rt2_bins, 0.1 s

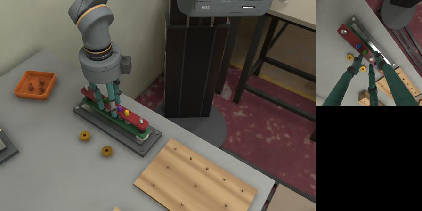R 406 -313 97, 0 1 -100, -79 61 0, 41. Base. Camera 940 -192 737, -64 2 -77, 3 100 0

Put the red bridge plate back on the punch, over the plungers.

0 128 128 127 127 128 128 146 128 128 128
